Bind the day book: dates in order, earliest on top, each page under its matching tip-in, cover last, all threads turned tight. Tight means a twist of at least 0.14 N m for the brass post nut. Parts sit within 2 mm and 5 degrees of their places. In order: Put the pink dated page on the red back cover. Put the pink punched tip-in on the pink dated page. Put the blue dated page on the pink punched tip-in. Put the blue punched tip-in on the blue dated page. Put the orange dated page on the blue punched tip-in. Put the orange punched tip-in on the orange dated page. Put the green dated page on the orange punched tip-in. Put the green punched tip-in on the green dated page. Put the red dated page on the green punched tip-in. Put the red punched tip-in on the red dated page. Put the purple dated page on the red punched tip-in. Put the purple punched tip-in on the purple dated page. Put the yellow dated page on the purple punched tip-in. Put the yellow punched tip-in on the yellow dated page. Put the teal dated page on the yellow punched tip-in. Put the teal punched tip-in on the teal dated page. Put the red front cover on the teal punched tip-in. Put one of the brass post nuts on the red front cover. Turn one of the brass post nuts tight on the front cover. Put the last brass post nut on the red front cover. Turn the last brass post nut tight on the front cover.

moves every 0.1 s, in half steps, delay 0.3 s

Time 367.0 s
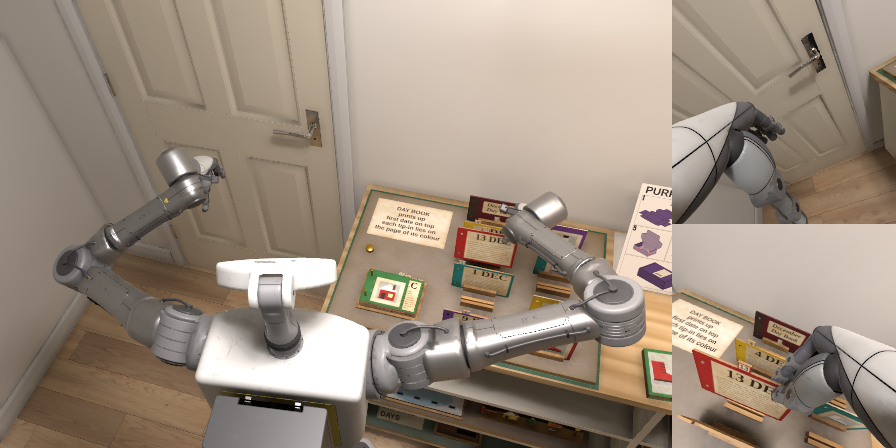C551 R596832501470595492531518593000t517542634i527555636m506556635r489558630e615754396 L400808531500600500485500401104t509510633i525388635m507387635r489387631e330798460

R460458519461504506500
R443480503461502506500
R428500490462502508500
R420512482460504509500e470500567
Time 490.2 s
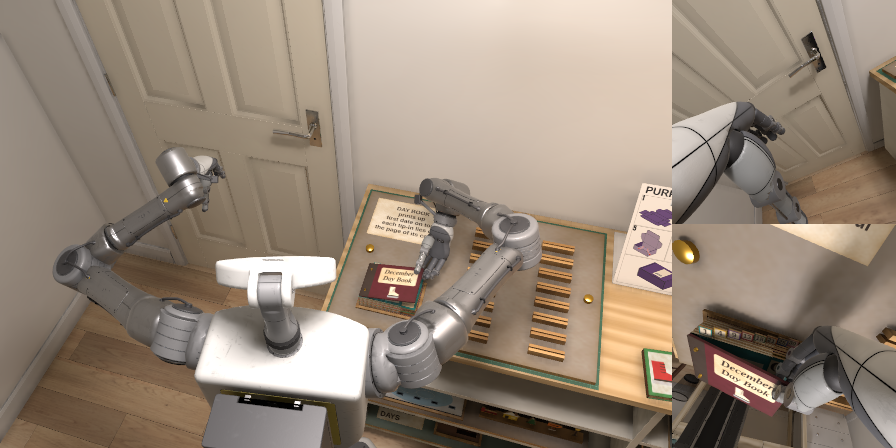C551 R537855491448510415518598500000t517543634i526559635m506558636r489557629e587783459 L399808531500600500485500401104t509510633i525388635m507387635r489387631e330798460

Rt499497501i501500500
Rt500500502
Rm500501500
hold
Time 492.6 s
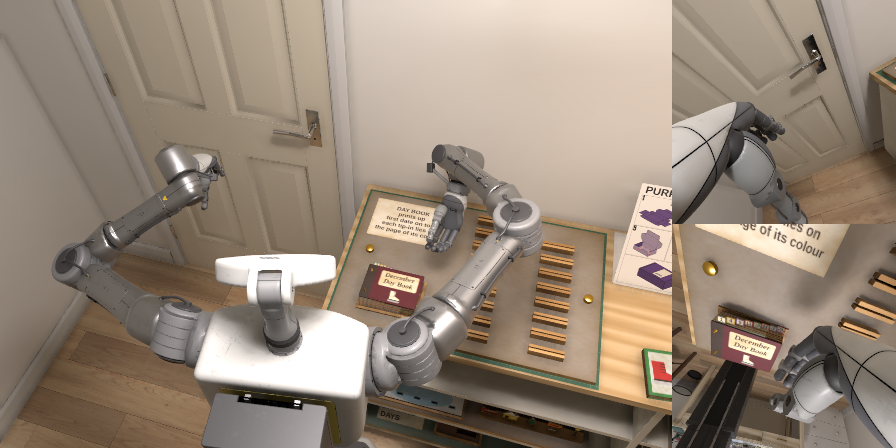C551 R545833499447509415518598500017t516534634i525567635m506567635r489567631e586771460 L399806531500600500485500401104t509510633i525388635m507387635r489387631e330797460

R501450497e493456505 L501450497e504454505
R501454497e493458505 L501454497e503456503
R501452497e493458505 L499452498e503456503
R498452496e493458505 L499452498e503456503
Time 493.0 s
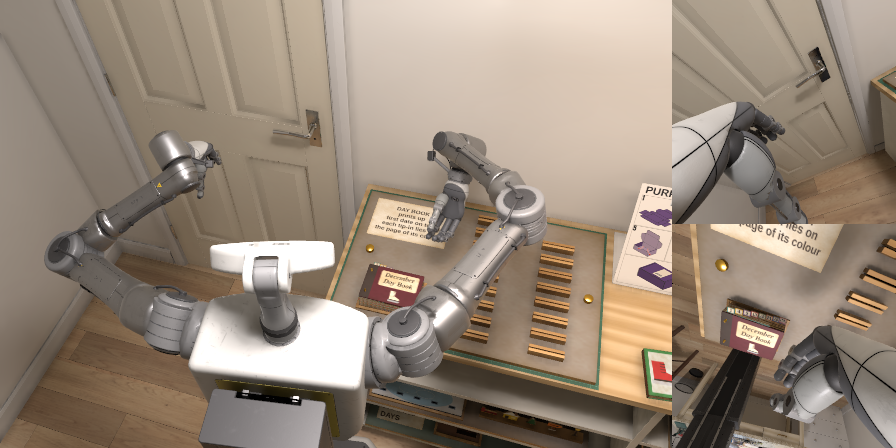C551 R545822499447510415518598500017t516534634i525567635m506567635r489567631e586761460 L399795531500600500485500401104t509510633i525388635m507387635r489387631e330786461

R498456496e492460508 L501456497e503458503
R501470497e492470508 L500470496e503468501
hold
hold
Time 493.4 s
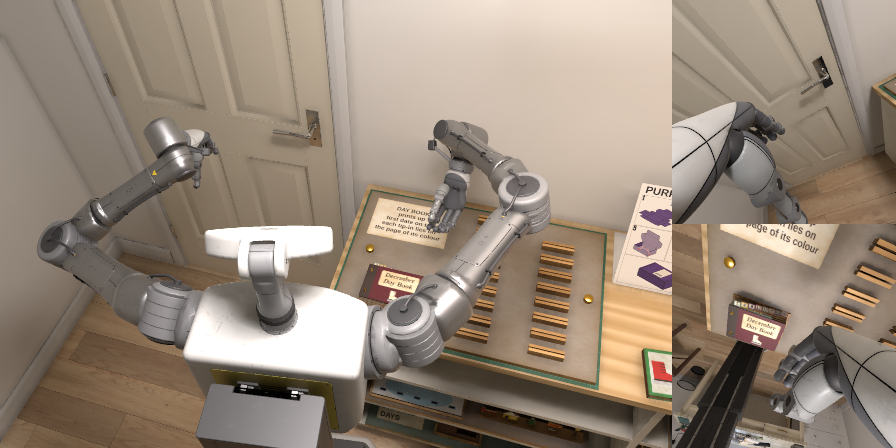C551 R545811499448510415518598500017t516534634i525567635m506567635r489567631e586751460 L399784531500600500485500401104t509510633i525388635m507387635r489387631e330776461

L502498499
hold
hold
R500496496 L500496496
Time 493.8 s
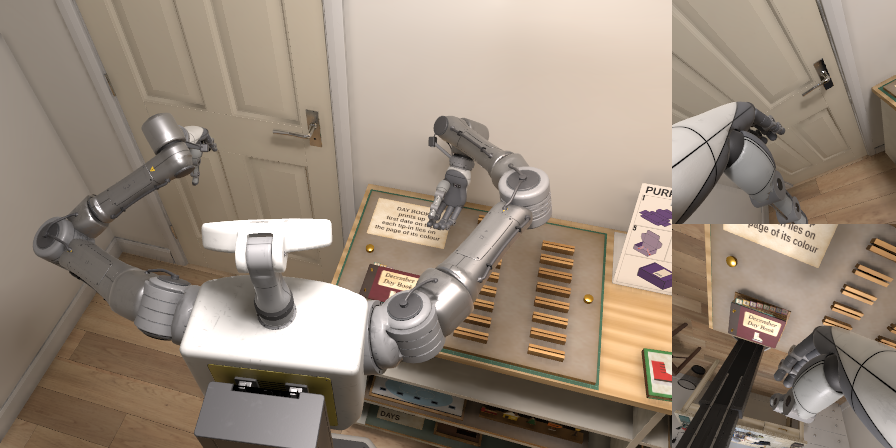C551 R545809499448510415518598500017t516534634i525567635m506567635r489567631e586747460 L399782531500600500485500401104t509510633i525388635m507387635r489387631e330772460

Rt499495501i501507502m500503500r500499499
Rt497482503i501520504m500514503r500489492
Rt495468501i501535501m500529502r500476472
Rt494463498i500535497m500531501r500478454
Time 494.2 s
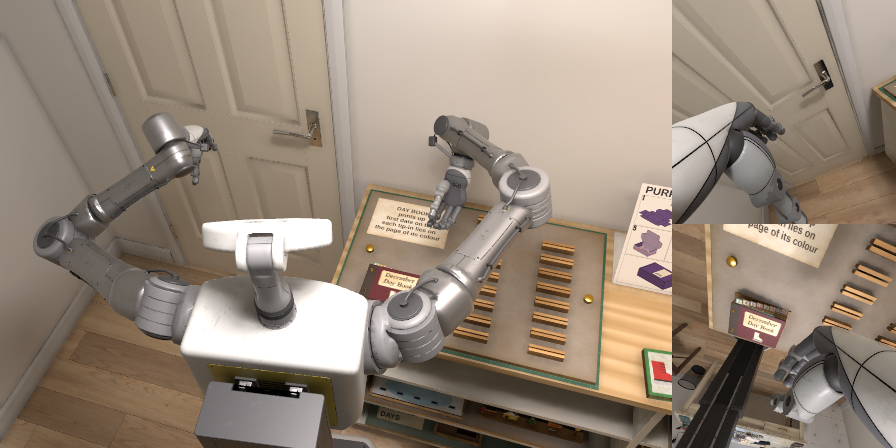C551 R545808499448510415518598500017t516534634i525567635m506567635r489567631e586747460 L399782531500600500485500401104t509510633i525388635m507387635r489387631e330772460

Rt496473496i500524496m500530497r501488456
Rt498486497m500519497r501498473
hold
Rr500501495
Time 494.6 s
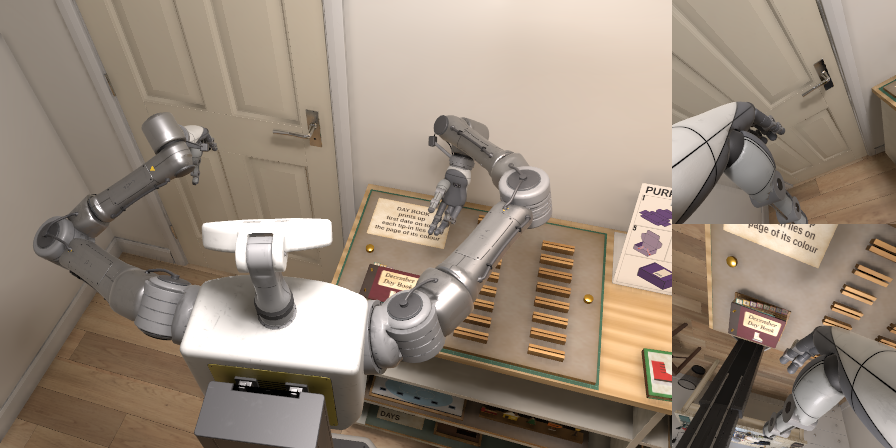C551 R545808500448510415518598500088t510498635i526606636m507598638r489542592e586746460 L399782531500600500485500401104t509510633i525388635m507387635r489387631e330772460

R499500498502500499500t501504501i500496501m500498500r500502496
R493504503508496499500t501508501i500493501m500493501
R483512507517492499500t502511500i500490500m500490500
R470524515532484497500t502511500i500490500m500489500
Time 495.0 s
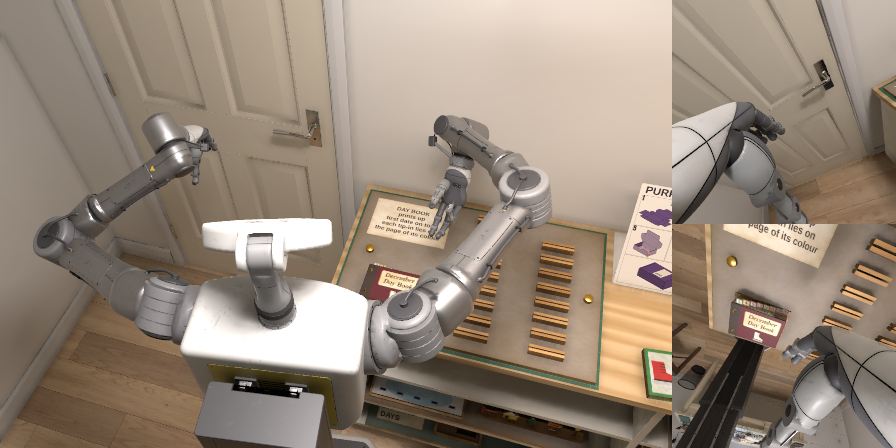C551 R545808499448510415518598500104t509490633i526612635m507613635r489542574e586746460 L399782531500600500485500401104t509510633i525388635m507387635r489387631e330772460

R459534522541480495500t502510500i500490500m500490500
R451540528550476496500t502510500i500490500m500490500
R448544527555474496500t502510500i500489500m500489500
R448546527559472494500t502511500i500490500m500489500
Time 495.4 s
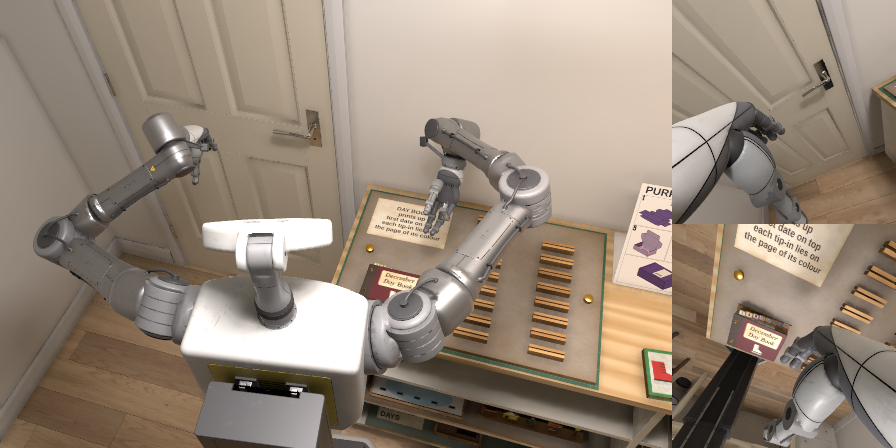C551 R541813502455524414519597517081t511503634i526600636m507601635r489544572e585746460 L400782531500600500485500401104t509510633i525388635m507387635r489387631e330772460

R448548527559472494500t502511500i500490500m500489500e503502497
R448548525559474494500i500495500m500495500e502506499
R448548525557474497500t500502500i500495500m500495500
R448550525557472497500t499498500i500499500m500499500
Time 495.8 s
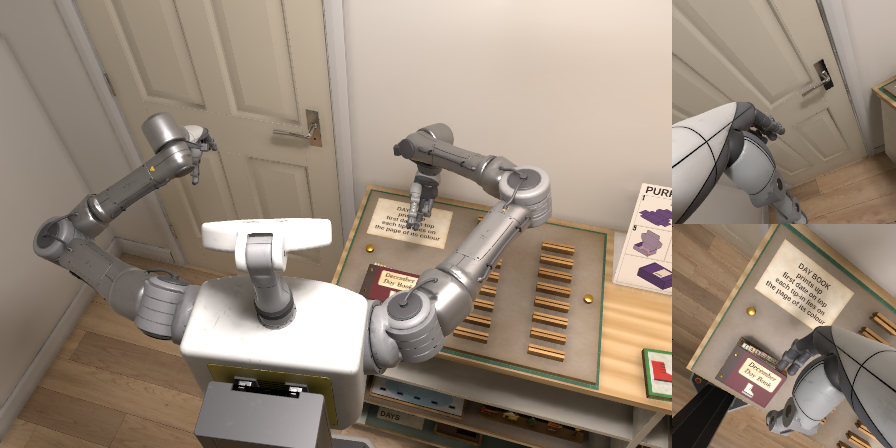C551 R533822508470553421516585551058t513514634i526588636m506589635r489544572e586746460 L399782531500600500485500401104t509510633i525388635m507387635r489387631e330772460

R447552523559472496500t500504499i500495499m500496499r500500499
R449552522559474496500t500500501i500499500m500499500r500500499
R449554522557474497500t500502500i500498500m500499500
R449560522557474497500t500510499i499495499m500495499r500500498
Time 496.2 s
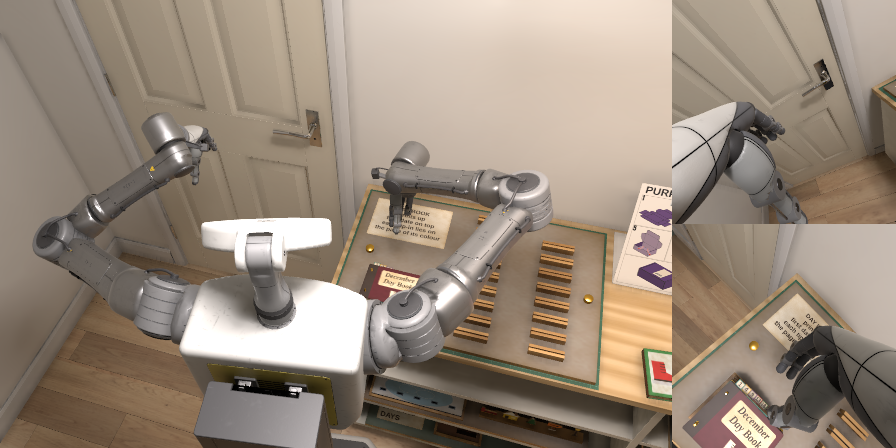C551 R521835516489584448503553585045t514520634i526581636m506582635r489544571e586748460 L399782531500600500485500401104t509510633i525388635m507387635r489387631e330772460

R450570520553474497500t500501500i500501500m500499500r500500501
R457580516540480498500i500502500
R469584514526488500500e472594495
R483568507513496501500e478566494
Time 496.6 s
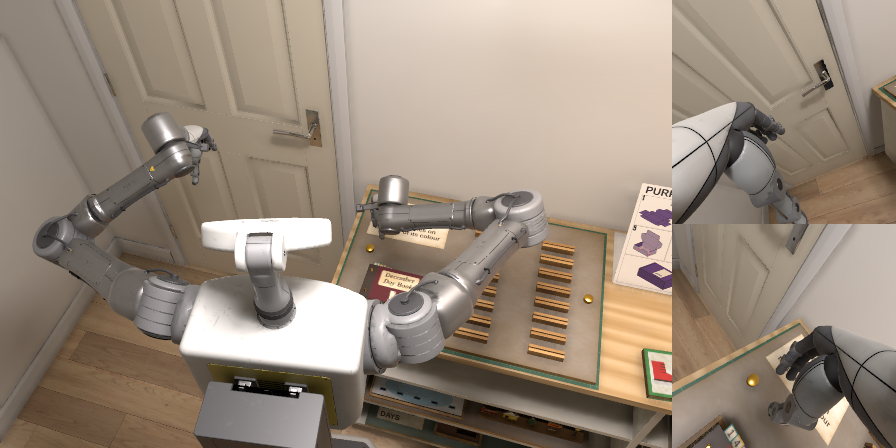C551 R511847523499599484486516598034t515526634i525576635m506578635r489544570e586762459 L399782531500600500485500401104t509510633i525388635m507387635r489387631e330772460

R496546502t500499500e487542495
R502522499503500501500e494520496
R503508497
hold
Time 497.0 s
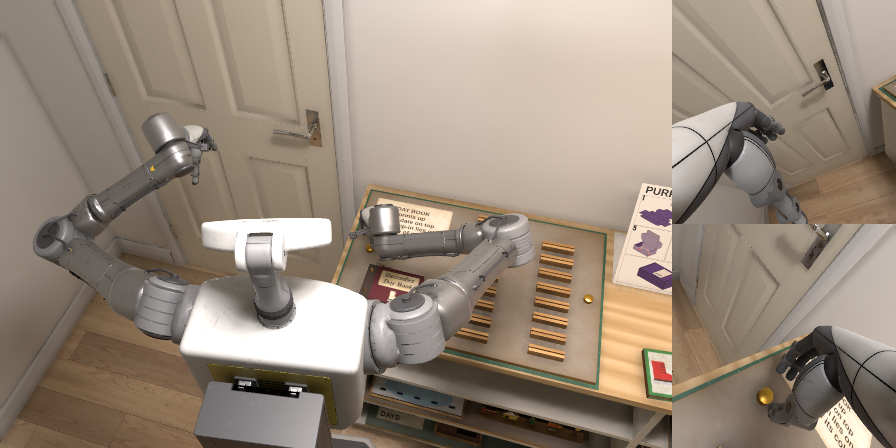C551 R505861526500600499478501598041t514523634i526579635m506579635r489544572e582779457 L399782531500600500485500401104t509510633i525388635m507387635r489387631e330772460

hold
hold
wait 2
R504498498
hold
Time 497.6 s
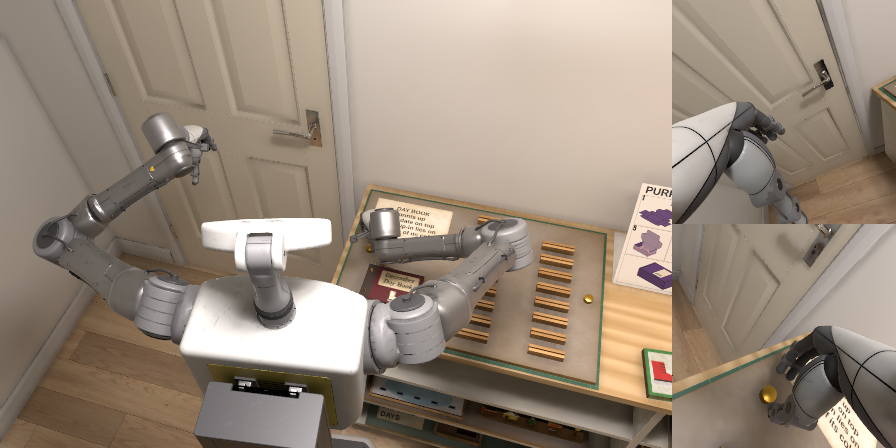C551 R505864526500600500478500598041t514522634i526579635m506579635r489544572e581782457 L399782531500600500485500401104t509510633i525388635m507387635r489387631e330772460

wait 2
R501506497
R501514497
R498526496
R498532496
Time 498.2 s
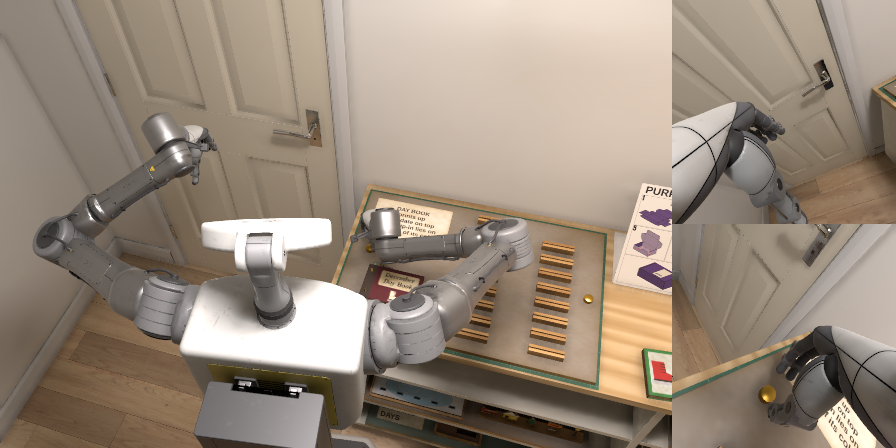C551 R505864527500600500478500598041t514522634i526579635m506579635r489544572e581782457 L399782531500600500485500401104t509510633i525388635m507387635r489387631e330772460

R501530497
R501518497
R501508497
R501502497
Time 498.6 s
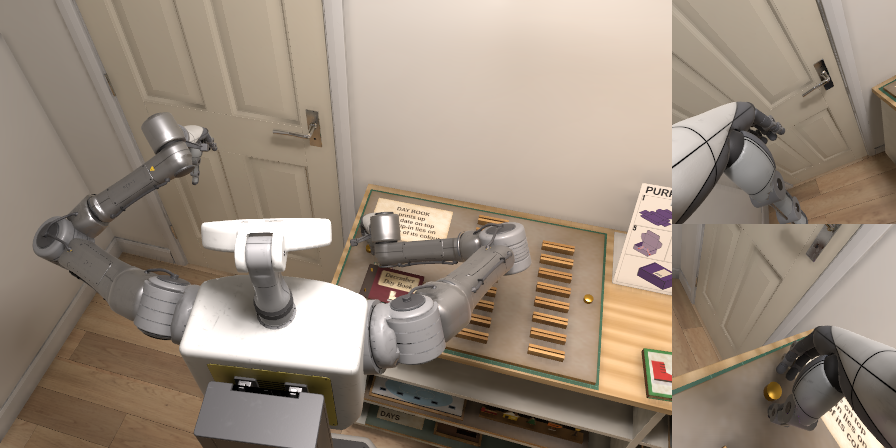C551 R505869527500600500478500598041t514522634i526579635m506579635r489544572e580786456 L399782531500600500485500401104t509510633i525388635m507387635r489387631e330772460

hold
hold
Rt501504500i500497500m500497500
Rt501507500i500493500m500493500
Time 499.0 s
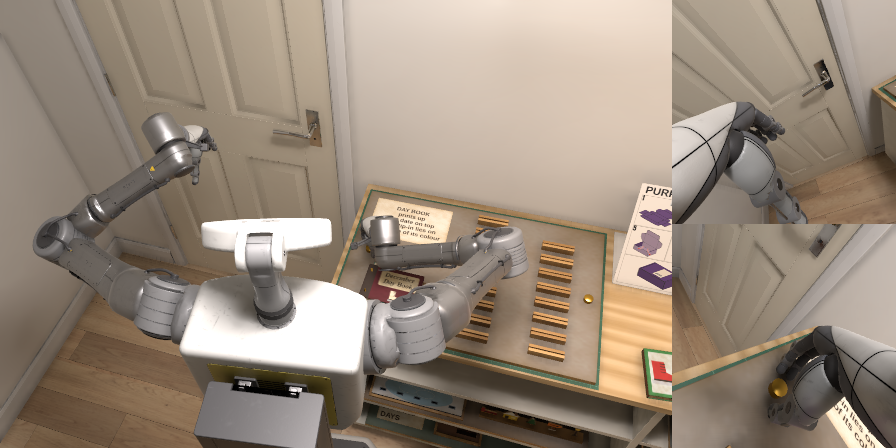C551 R505872527500600500478500598041t514522634i526579635m506579635r489544572e579788455 L399782531500600500485500401104t509510633i525388635m507387635r489387631e330772460

Rt502510500i500491500m500490500
Rt502511500i500490500m500489500
Rt500501500i500499500m500499500
Rt500505499i500497499m500498499r500500498
Rt500507498i499496499m500498499r500500497
Rt501508498i499495499m500496499r500500497
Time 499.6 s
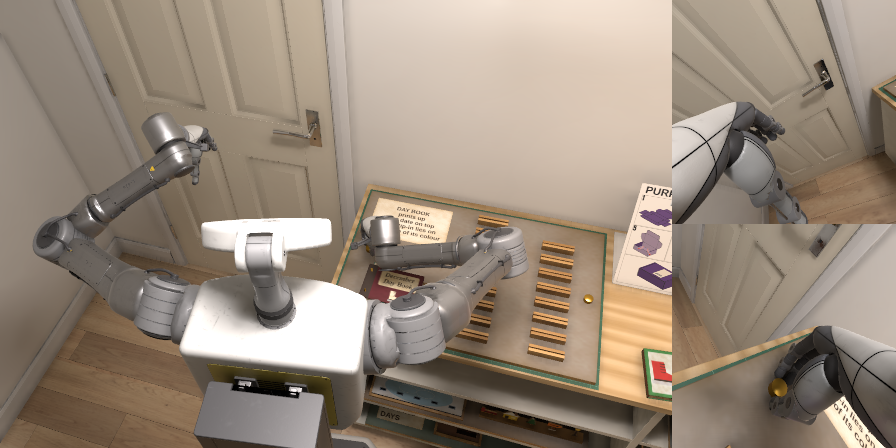C551 R505872527500600500478500598022t515532634i526570635m506569635r489544572e579788455 L399782531500600500485500401104t509510633i525388635m507387635r489387631e330772460

Rt500504499m500498500r500500497
Rt500504499r500500497
Rt500504499r500500497
Rt500505499r500500497
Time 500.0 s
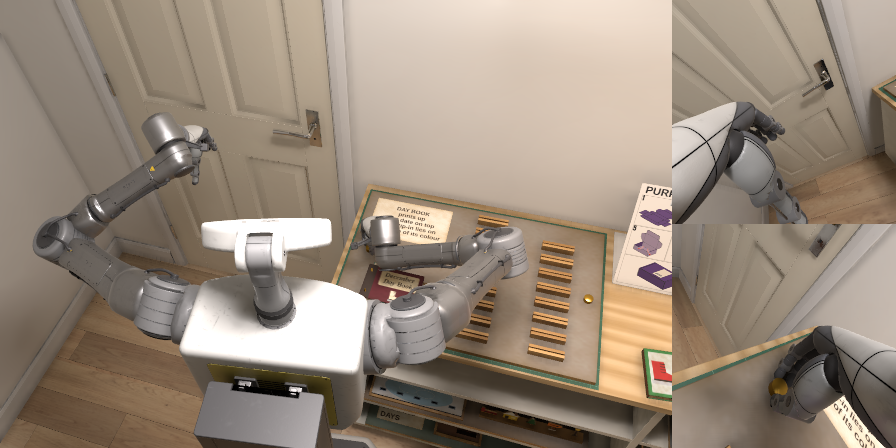C551 R505872527500600500478500598018t516534634i525569635m506567635r489544569e579788455 L399782531500600500485500401104t509510633i525388635m507387635r489387631e330772460

Rt500505498r500501497
R501490497t500506498i500496499m500498499
R501476497t500506499
R501448497t500506499r500501499e509462511
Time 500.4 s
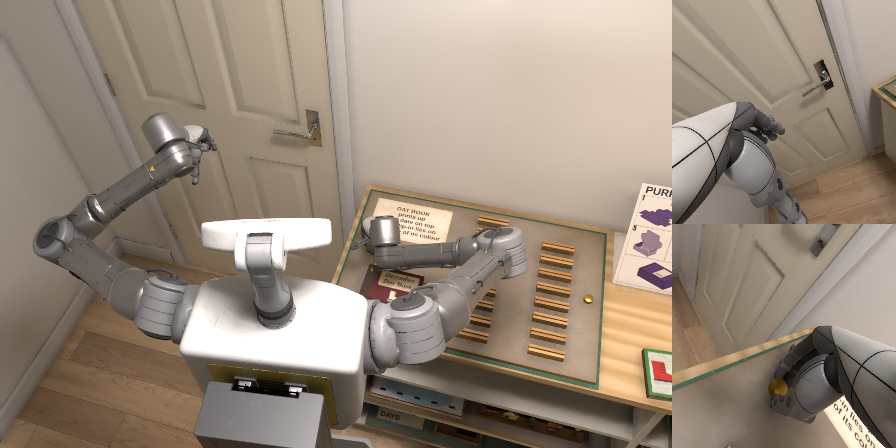C551 R505872527500600500478500598019t516533634i525569635m506567635r489544565e579788455 L399782531500600500485500401104t509510633i525388635m507387635r489387631e330772460

R501418497t500506499e515440515
R500408496500484500500t500507498r500501499e523426512
R502426490500456500500t500507498i499495499m500498499r500501498e526416509
R502454484500426500500t500508498m500497499
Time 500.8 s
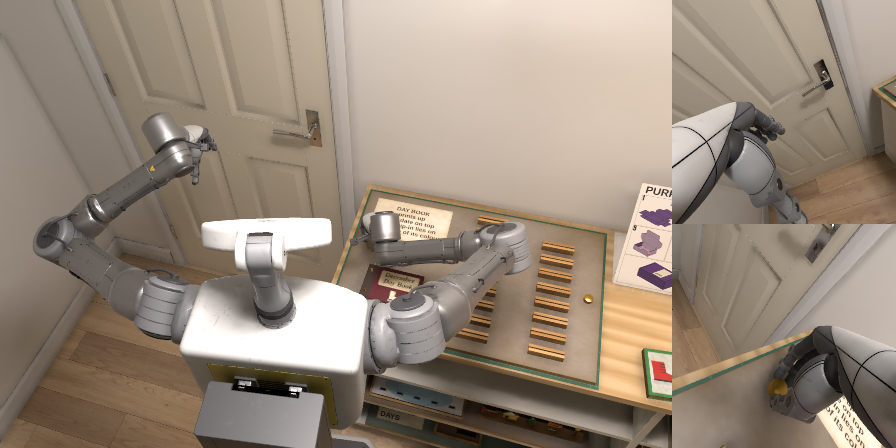C551 R505865526500600500478500598018t516533634i526569635m506567635r489545563e581784456 L399782531500600500485500401104t509510633i525388635m507387635r489387631e330772460

R501478478497404499500t500507498
R501494478498402501500t500507498
R498496481499412503500t500507498
R500496485501422502500t500507498
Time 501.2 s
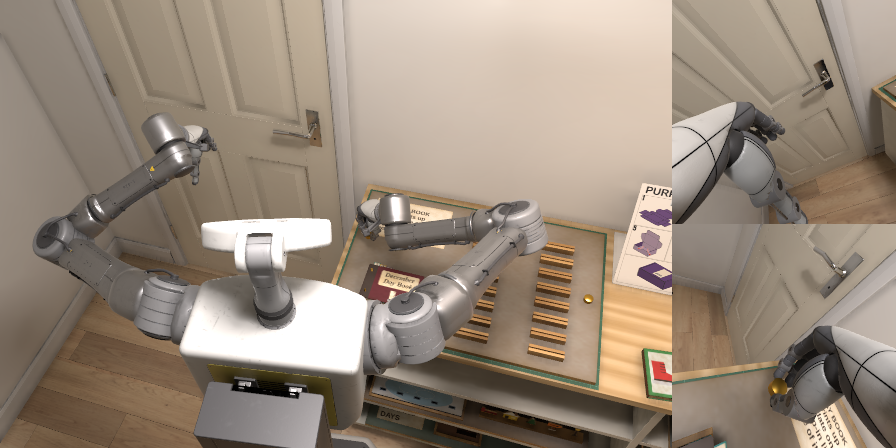C551 R505853524501600500444500583018t516534634i526569635m506567635r489546561e586768458 L399782531500600500485500401104t509510633i525388635m507387635r489387631e330772460

R505492491503420501500t500507498e340368583
R507490491502414499500t500507498e365432561
R504494479498404496500t500507498e415500539
R505502472497396497500t500507498e444536527
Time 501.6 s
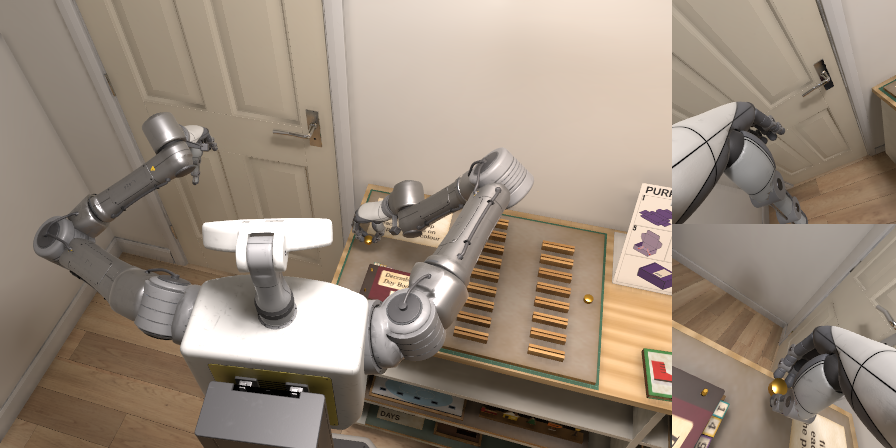C551 R504853520499600500409499541018t516534634i526569635m506567635r489546561e574741469 L400782531500600500485500401104t509510633i525388635m507387635r489387631e330772460

R509502470497392497500t500507498e454554524
R505502472497390497500t500507498e460564519
R501500473497390497500t500507498e464572518
R501500473498390496500t500507498m500498499e463570516
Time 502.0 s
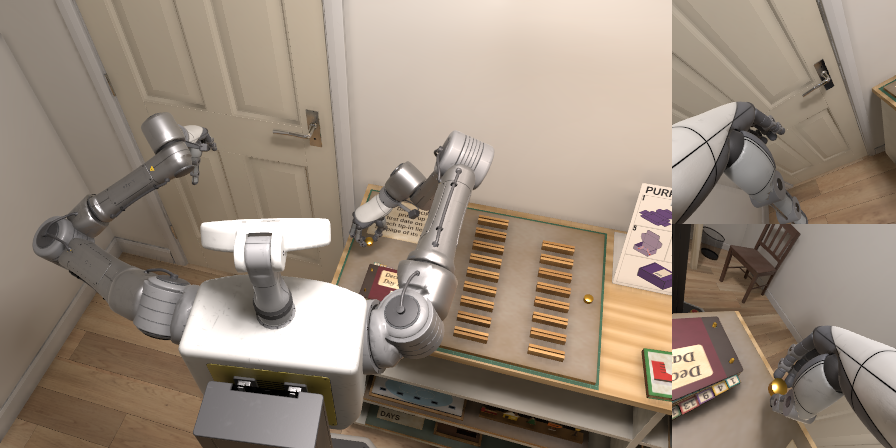C551 R505852517499600502406500467018t516534634i526569635m506567635r489546561e555735477 L399782531500600500485500401104t509510633i525388635m507387635r489387631e330772460

R502500475498390496500t500507498e459564511 Le505502507
R503504472498390496500t500507499e453550512
R503498477498390496500t500507499e446526512
R502500475499392498500t500507499e437498516
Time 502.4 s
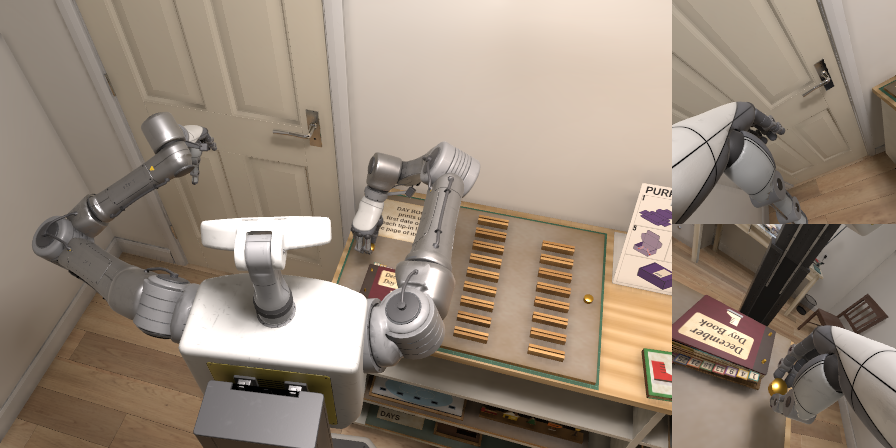C551 R505852512499600502457501410018t516534634i526569635m506567635r489546561e549746480 L399782531500600500485500401104t509510633i525388635m507387635r489387631e330771460

R500500474499390498500t500508498
R501498473498390496500t500508498
R501498471498390496500t500507498
R501498473499390498500t500507498
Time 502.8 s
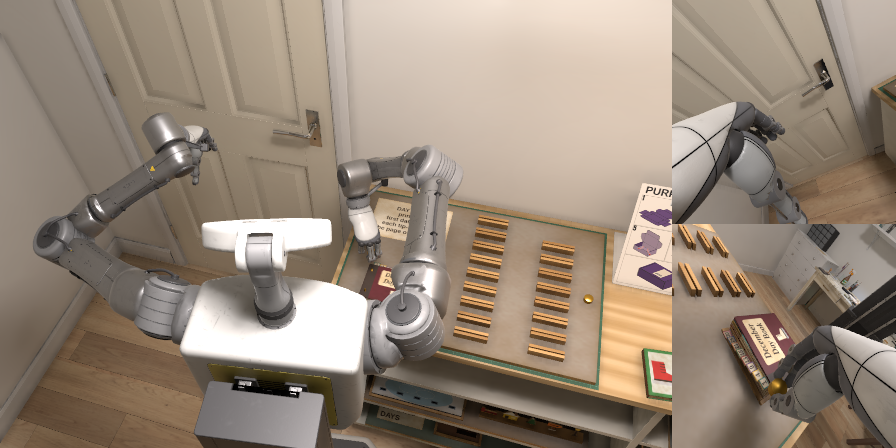C551 R505852508499600501523501403018t516533634i526569635m507567634r489546561e540750482 L399782531500600500485500401104t509510633i525388635m507387635r489387631e330772460

R504498474499390498500t500507498
R504500474499392498500t500507498
R503498477501392497500t500507498e481466497
R502498484501392497500t500507498e485466496
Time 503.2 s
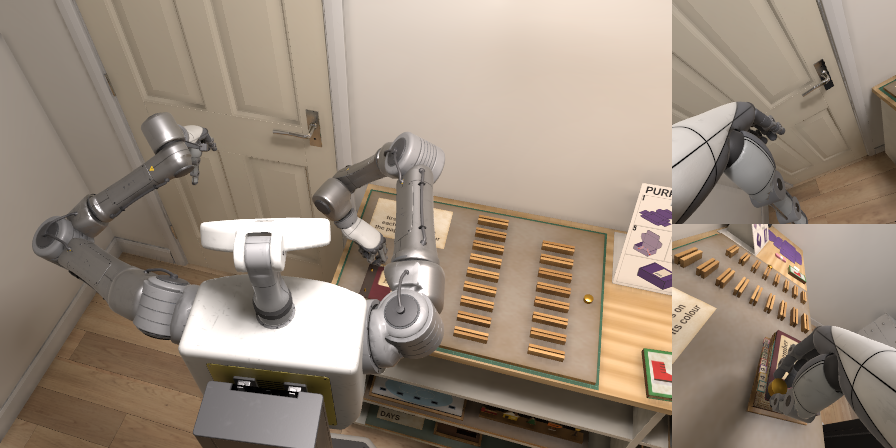C551 R505852503499600500585501447018t516534634i526569635m507567634r489546561e530740484 L399782531500600500485500401104t509510633i525388635m507387635r489387631e330771460

R502498490500392500500t500507498
R503498492499392498500t500507498e507472495
R502498495500392500500t500507498m500498500
R503498497500392500500t500507498e543484492
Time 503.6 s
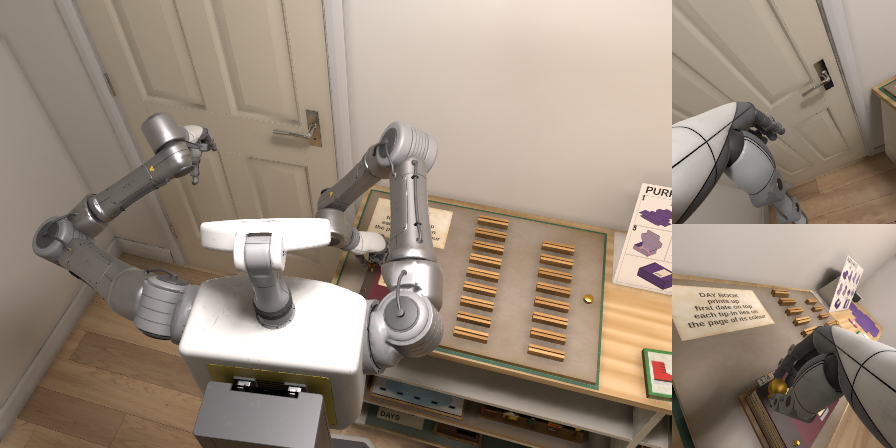C551 R505852499500600500595500532018t516534634i526569635m507567634r489546561e526731483 L399782531500600500485500401104t509510633i525388635m507387635r489387631e330771460

R503498497502394499500t500507498e563490490
R503500497503400501500t500507498e598504486
R503504497501418502500t500507498m500498499e608516482
R504512498501450502500t499507499e583528486
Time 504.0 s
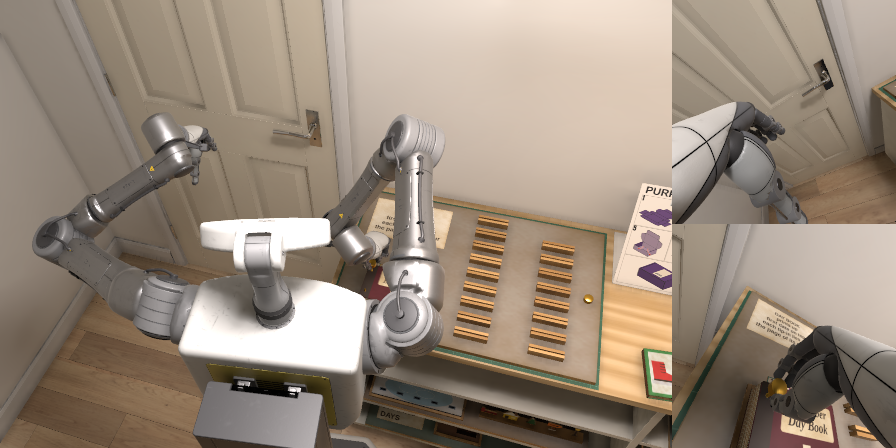C551 R506852498501600499544500590018t516534634i526569635m507567635r489546561e529725481 L399782531500600500485500401104t509510633i525388635m507387635r489387631e330771460

R504518500503478501500t499507499e543532494
R503512501t500507498e517522499
Rt500507498e504512500
Rt500507498
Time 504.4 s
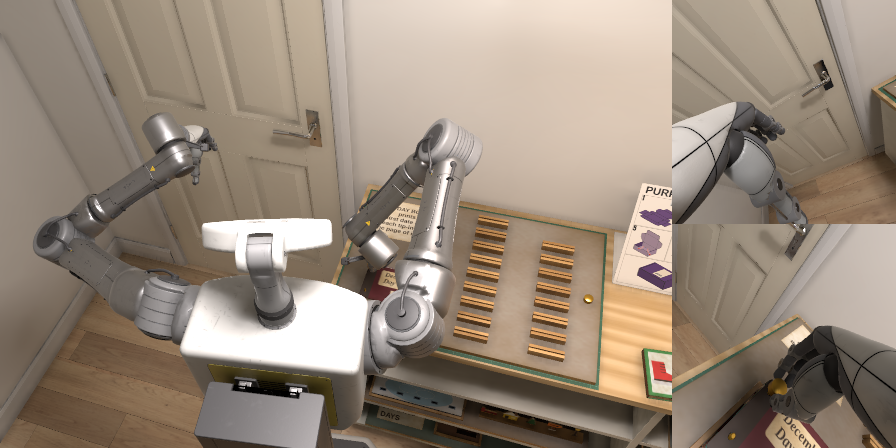C551 R506853498500600500498500600018t516534634i526569635m507567635r489546561e547727478 L400782531500600500485500401104t509510633i525388635m507387635r489387631e330772460

Rt499507498
R503500497t499507498
R501502497t499507498e508512499
R501504497t499507498e514514498
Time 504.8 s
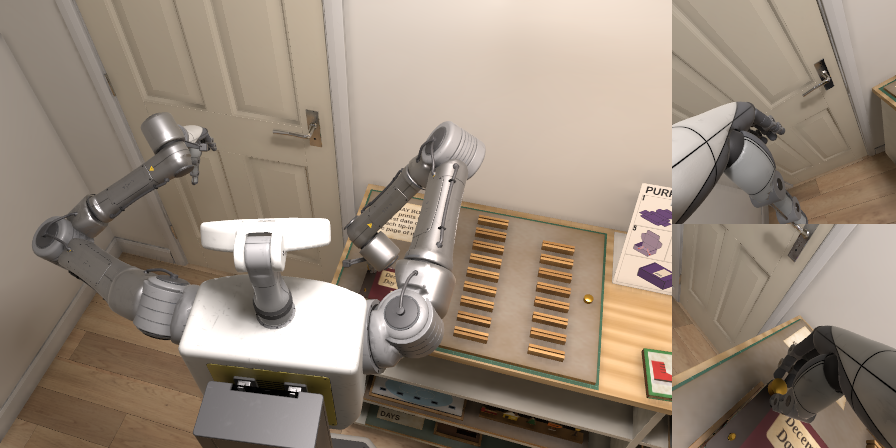C551 R506855498500600501495499600018t516534634i526569635m507567635r489546561e550730478 L399782531500600500485500401104t509510633i525388635m507387635r489387631e330771460

Rt499507498e508512499
Rt499507498
Rt499507498
Rt499507498
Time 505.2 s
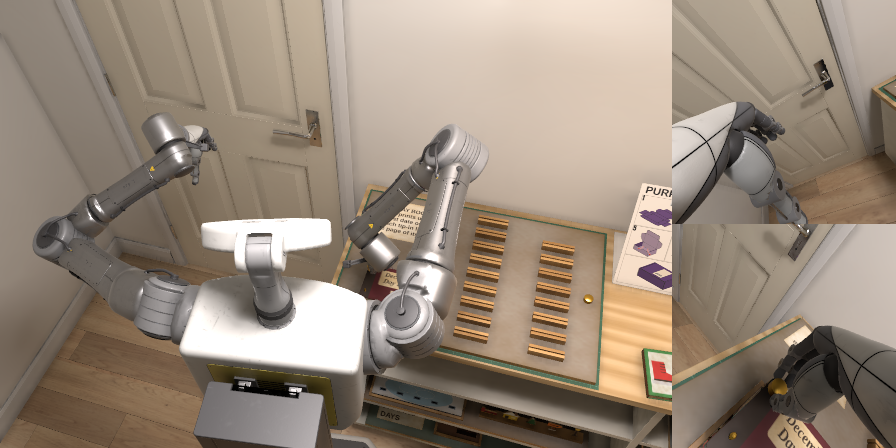C551 R506856498500600501495499600018t516534634i526569635m507567635r489546561e551731478 L399782531500600500485500401104t509510633i525388635m507387635r489387631e330772460

Rt499507498
Rt499507498
R501500497t499507498i499495498e506506499
R500500496t499507498e516510497
R502502495t499507498e520514496
R503504497t499507498i499495499e520516496
R501506497t499507498e510516498
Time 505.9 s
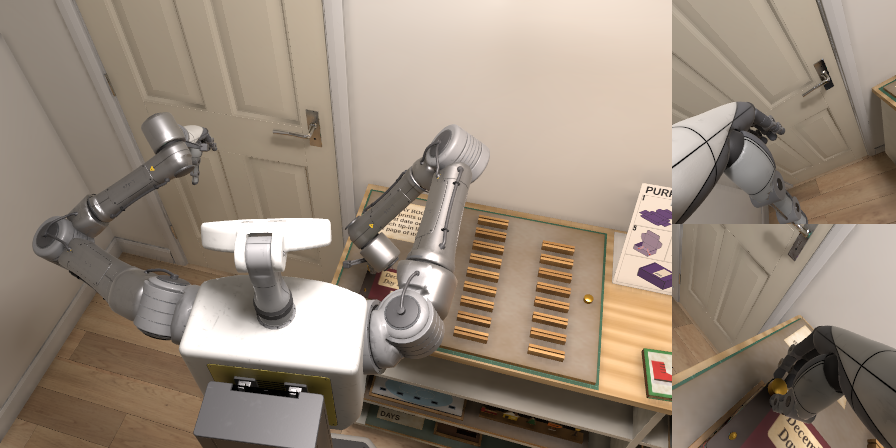C551 R506856498500600501495499600018t516533634i526569635m507567635r489546561e552732478 L399782531500600500485500401104t509510633i525388635m507387635r489387631e330771460

R502506499t499507498e506510499
R501504497t499507498
R501500497t499507498
Rt499507498
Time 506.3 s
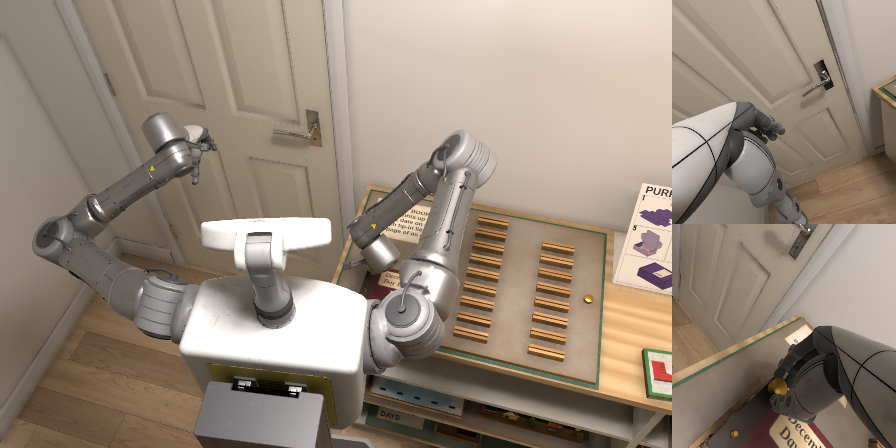C551 R506857498500600501495499600018t516533634i526569635m507567635r489546561e556735477 L399782531500600500485500401104t509510633i525388635m507387635r489387631e330771460

Rt499507498
Rt499507499
R501500497500504500500t499507499
R501500497500518500500t499507498
R501500497500540500500t499507498
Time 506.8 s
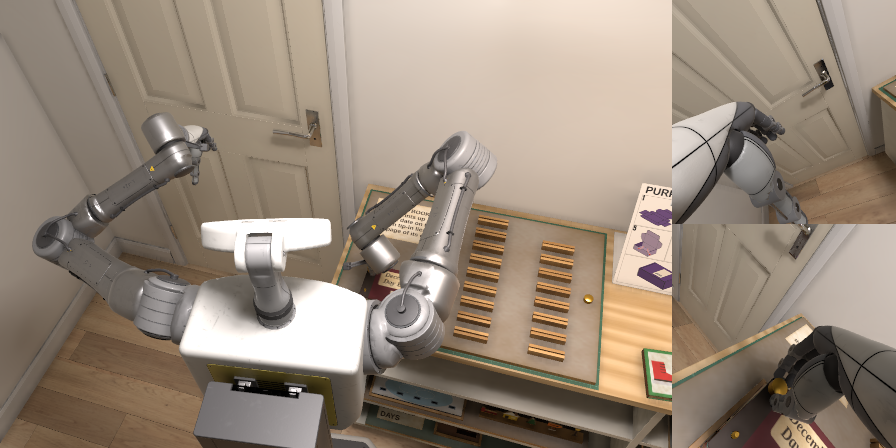C551 R506858498500600501495499600018t516534634i526569635m507567635r489546561e556736477 L399782531500600500485500401104t509510633i525388635m507387635r489387631e330771460

R501500497500576500500t499507498
R500500500500604500500t499507498e460552518
R499500498500616500500t499507498
R499500498500618500500t499507498
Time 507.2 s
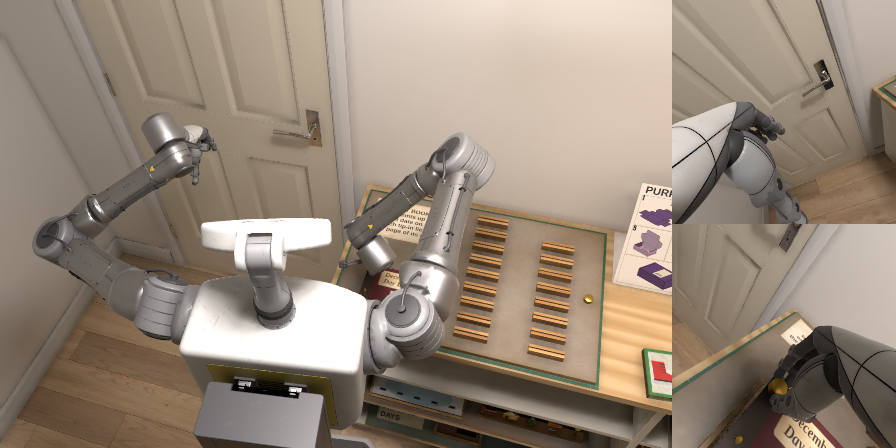C551 R506858498500600500509500600018t516534634i526569635m507567635r489546561e555738478 L399782531500600500485500401104t509510633i525388635m507387635r489387631e330771460

R500500500500618500500t499508498
R500500500500618500500t499508498
R500500500500618500500t499508498
R500500500500618500500t499508498
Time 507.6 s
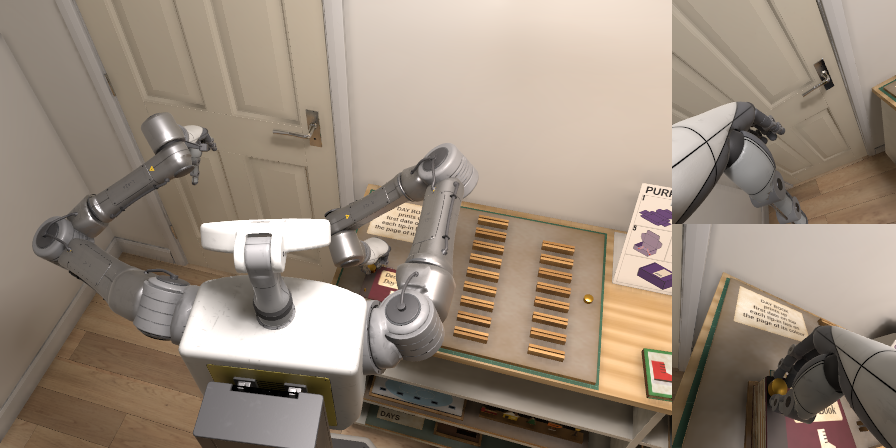C551 R505858498500600500577500564018t516533634i526568635m507567635r489546561e548749481 L399782531500600500485500401104t509510633i525388635m507387635r489387631e330772460

R501500502500618500500t499508498
R503500501501618502500t499508498
R503500501501618502500t499507498
R504500500501618502500t499507498
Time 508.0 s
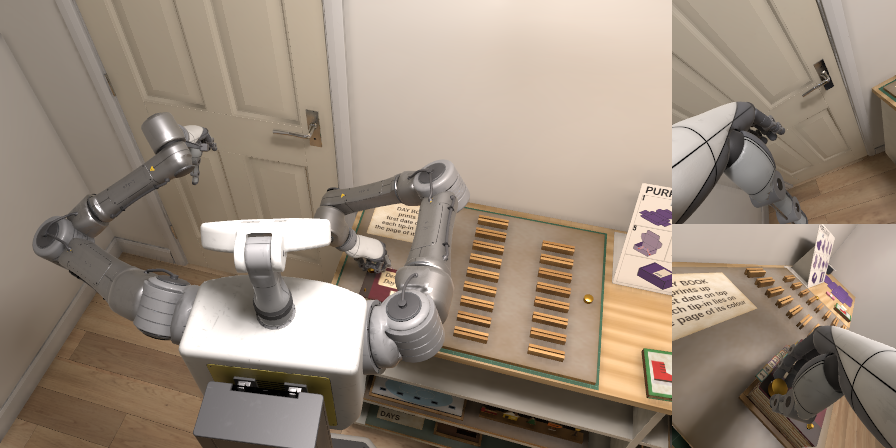C551 R505858498500600500600500495018t516533634i526568635m507567635r489546561e546761480 L399782531500600500485500401104t509510633i525388635m507387635r489387631e330772460

R504500500500618500500t499507498
R504500500500618500500t499507498
R504500500503618501500t499507498
R506500499503618501500t499507498
